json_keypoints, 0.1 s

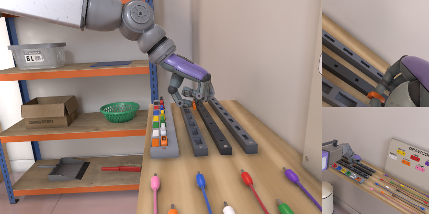R 686 315 45, 2 1 -100, 99 16 2, 0, tips 17 38 104, 19 57 103, 7 34 77, -8 29 70, -17 31 62. Base. Camera 740 -242 212, -22 94 -28, 98 21 -5
{"arm": {"points": [683.1, 313.8, 164.6, 676.0, 313.2, 44.4, 695.7, 316.4, 44.9], "thumb": [17.5, 37.8, 103.5], "index": [19.2, 56.7, 103.3], "middle": [6.5, 33.5, 76.8], "ring": [-8.2, 29.3, 70.0], "little": [-17.2, 30.9, 62.2]}, "base": [0.0, 0.0, 0.000]}

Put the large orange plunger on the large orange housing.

{"arm": {"points": [664.0, 263.0, 164.6, 656.3, 261.9, 44.5, 676.0, 265.1, 44.8], "thumb": [17.9, 39.8, 102.2], "index": [19.7, 54.7, 102.3], "middle": [6.4, 33.5, 77.1], "ring": [-8.4, 29.3, 68.8], "little": [-16.5, 31.1, 63.0]}, "base": [0.1, 0.0, 0.000]}
